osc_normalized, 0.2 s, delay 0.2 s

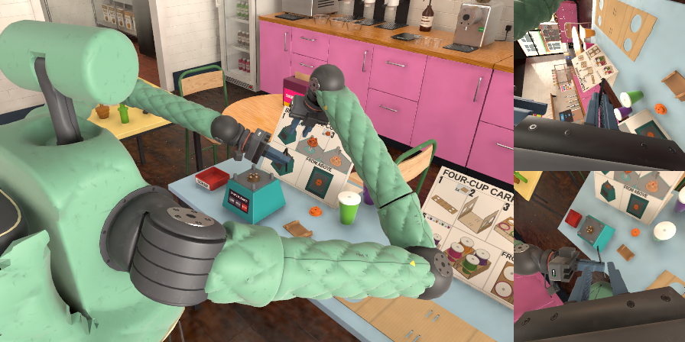R 703 -33 425, 16 49 -86, 66 -70 -28, 30. L 685 0 321, 38 -83 -40, 15 48 -86, 5. Base. Camera -211 -656 946, 65 56 -51, 65 -76 -1

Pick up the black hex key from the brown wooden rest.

[0.002, 0.002, -0.002, 0.000, 0.000, 0.000, 0.46, 0.000, 0.000, 0.000, 0.000, 0.000, 0.000, 1.00, 0.000, 0.000, 0.000]
